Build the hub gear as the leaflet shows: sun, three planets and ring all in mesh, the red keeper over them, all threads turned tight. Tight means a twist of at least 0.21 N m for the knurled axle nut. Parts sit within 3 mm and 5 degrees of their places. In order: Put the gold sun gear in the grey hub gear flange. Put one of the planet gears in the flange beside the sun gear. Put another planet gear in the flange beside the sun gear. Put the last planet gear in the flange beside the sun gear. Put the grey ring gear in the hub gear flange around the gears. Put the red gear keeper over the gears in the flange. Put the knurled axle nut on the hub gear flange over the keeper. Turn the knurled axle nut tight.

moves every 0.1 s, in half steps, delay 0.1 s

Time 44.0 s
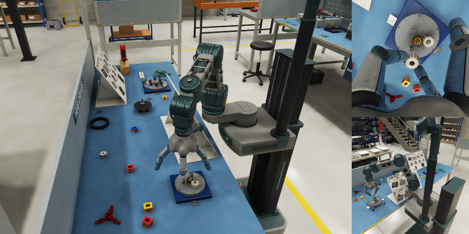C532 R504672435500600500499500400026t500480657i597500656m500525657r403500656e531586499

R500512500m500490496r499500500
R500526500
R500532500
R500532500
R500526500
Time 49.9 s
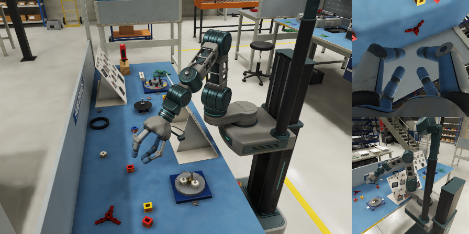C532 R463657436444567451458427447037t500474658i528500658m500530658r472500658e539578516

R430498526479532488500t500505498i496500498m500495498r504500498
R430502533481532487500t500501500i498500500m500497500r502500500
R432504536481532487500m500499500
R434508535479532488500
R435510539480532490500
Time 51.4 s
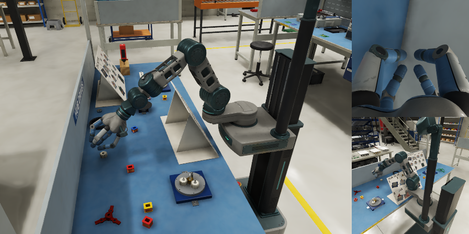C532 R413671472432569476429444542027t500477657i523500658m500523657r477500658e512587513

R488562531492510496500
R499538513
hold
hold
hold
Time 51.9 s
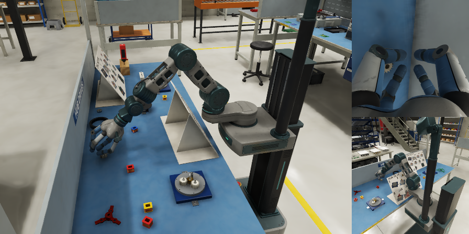C532 R409684479433570478431450552027t500477657i523500658m500523657r477500658e505592514

hold
R478514511
R460528519
R467536519
R487532507
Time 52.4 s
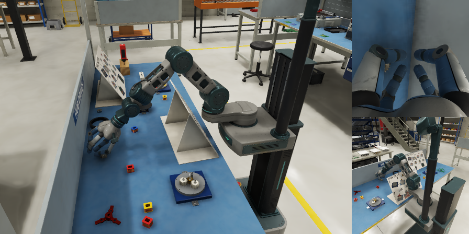C532 R404688482433571478431450552027t500477657i523500658m500523657r477500658e501595515

R500522500
R503516500500500500500
R513510505500502497500
R525504507501500494500
R537500510503500490500
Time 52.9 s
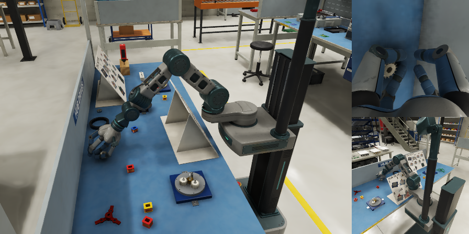C532 R405693482433571478430451552027t500477657i523500658m500523657r477500658e498598514

R543500516505500489500
R548500515505500489500
R548500515505500489500
R541500513503500490500
R531496510501500492500
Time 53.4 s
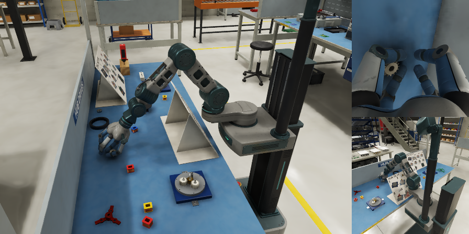C532 R417693486440578481426455550027t500477657i523500658m500523657r477500658e504592516

R513480505
R500464500502500496500
R497462500503498490500
R503470500507498483500
R508476504511496475500
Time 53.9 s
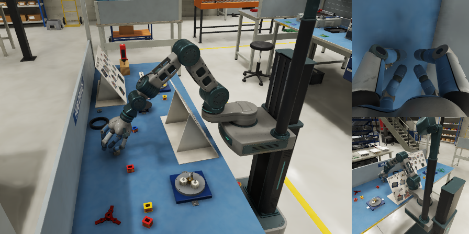C532 R420687487446582482423460549027t500477657i523500658m500523657r477500658e508588518

R511482502512494469500t500494500i506500500m500506500r494500500
R512488503514494468500t500482500i517500500m500518500r483500500
R512492503514494468500t500495500i505500500m500505500r495500500
R513496501511494467500t500489500i512500500m500512500r488500500
R511498502511494467500t500495500i506500500m500506500r494500500
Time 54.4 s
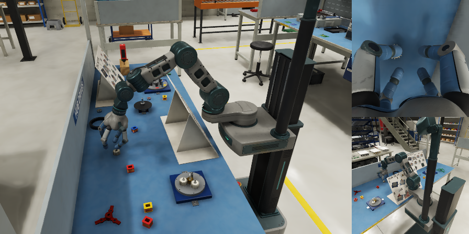C532 R424683488471595491412477541048t500466657i533500658m500533658r467500658e505591517

R511500505511494467500t500483500i518500500m500518500r482500500
R512504503511494470500t500496500i505500500m500505500r495500500
R510508503509496474500t500488500i513500499m500513499r487500499
R507510503506496481500t500480500i521500499m500520499r479500499
R504506502505498489500t500469500i532500500m500531500r468500500
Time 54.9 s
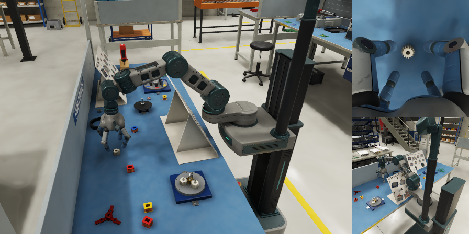C532 R427684489497600498407498536081t500449658i550500658m500550658r450500658e496600513

R502502499t500465500i536500500m500536500r464500500
Rt500475500i525500500m500526500r475500500
Ri517500499m500518499r483500499
Rt500494499
hold
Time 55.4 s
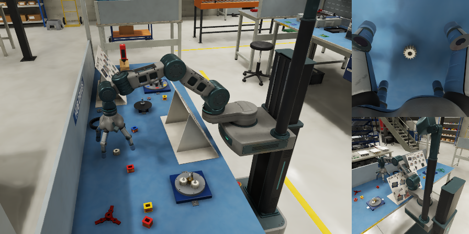C532 R428684489500600500406500535160t500409658i591500658m500591658r409500658e494602512

Ri503500499r497500499
Ri510500495r490500495
Ri518500490r485500492
Ri524500485r479500488
Ri517500489r482500488
Ri511500492r486500490
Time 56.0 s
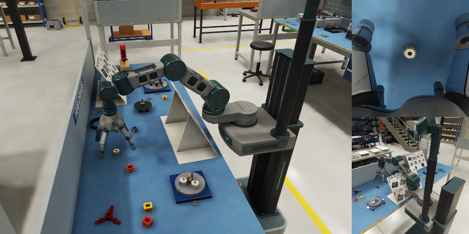C532 R428684489500600500406500535160t500406657i610500649m500594657r392500650e494602512

Ri508500494r490500492
Ri506500495
hold
Rt500512500m500488500
hold
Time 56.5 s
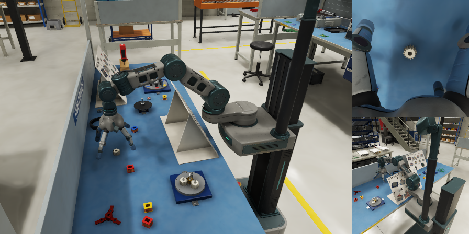C532 R428684489500600500406500535160t500407657i624500638m500593658r376500639e494602512

Rt500511500m500489500
Rt500511500m500490500
Rt500512500m500489500
Rt500511500m500489500
Rt500511500m500490500
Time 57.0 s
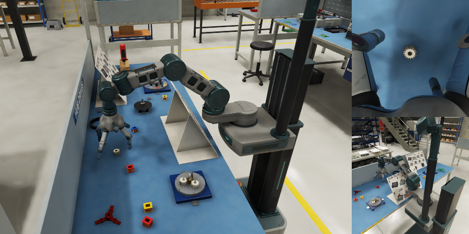C532 R428684489500600500406500535126t500429658i624500638m500574658r376500638e494602512

Rt500511500m500489500
Rt500511500m500489500
Rt500512500m500489500
Rt500512500m500489500
Rt500512500m500489500
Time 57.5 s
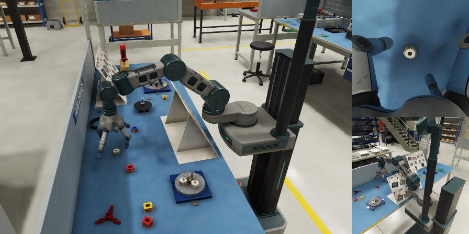C532 R428684489500600500406500535092t500447658i624500638m500558658r376500638e494602512

Rt500512500m500488500
Rt500513500m500487500
Rt500506500m500487500
Rm500492499
Rt500506499i499500501m500492498
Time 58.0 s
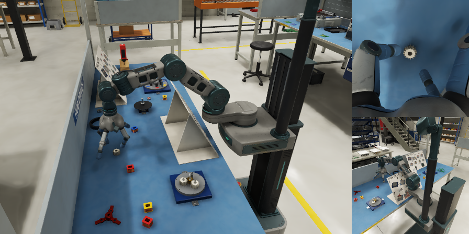C532 R428684489500600500406500535059t500463658i624500638m500542658r376500638e494602512

Rt500503500i499500500m500496500
Rt500506498i499500501m500491498r501500501
Rt500499500i501500499m500499500r500500499
R501508502499498498500
R502522503499496498500r499500499
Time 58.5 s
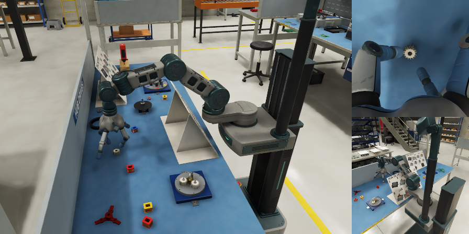C532 R428684489500600500406500535045t500468657i624500638m500532656r377500639e494602512

R501532504500496500500
R500534503500494500500m500501501
R500532500
R501532502
R500524500
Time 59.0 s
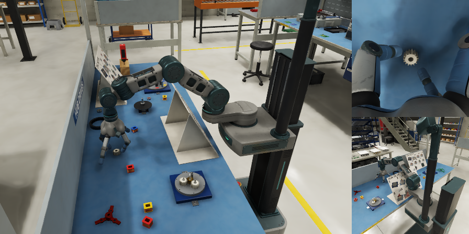C532 R428692490501600500405501531050t500466657i625500637m500535658r376500638e492605513

hold
hold
hold
Rt500505500m500494500
hold
Rt500505500m500494500
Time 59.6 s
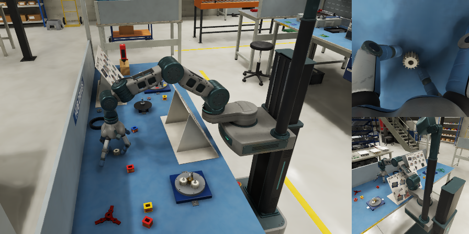C532 R428695490500600500405501531048t500467657i625500638m500534658r376500638e492605512

Rt500505500m500494500
Rt500505500m500494500
Rt500505500m500494500
Rt500505500m500494500
Rt500501500m500498499
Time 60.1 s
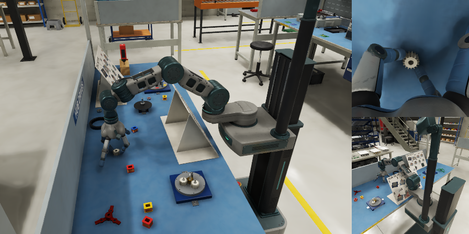C532 R428695490500600500405501531030t500475657i625500638m500524658r376500638e492605512

Rt500505498i498500502m500491496r502500502
Rt500509495i495500505m500484492r507500506
Rt500513493i493500506m500479489
Ri493500506r507500505
Rt500508497i493500505m500486494r507500505
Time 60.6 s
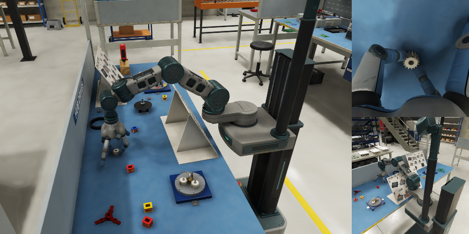C532 R428695490500600500405501531026t500478656i619500642m500522657r382500643e492605512

Rt500505498i493500505m500489495r507500505
Ri493500505r507500505
Ri493500505r507500505
Ri493500505r507500504
R500496500i494500504r507500504
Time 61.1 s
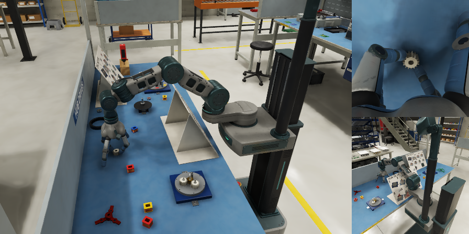C532 R428695490500600500405501531027t500477657i609500650m500522657r392500650e492605512

R500468497500500503500i497500502r507500504
R500436490499500506500i500500499r507500504
R504418470495500513500
R510420451490500524500i499500500
R517434441486502532500i494500503
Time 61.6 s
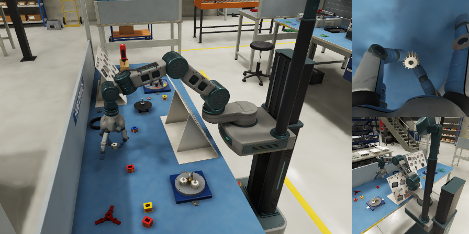C532 R428682486493600497405494532027t500477657i605500652m500522657r401500656e496600512

R521446440486502535500i493500504
R524456444483502534500
R527462441482502533500
R531464441479502532500
R534468441478502531500t500508497i499500500m500487494
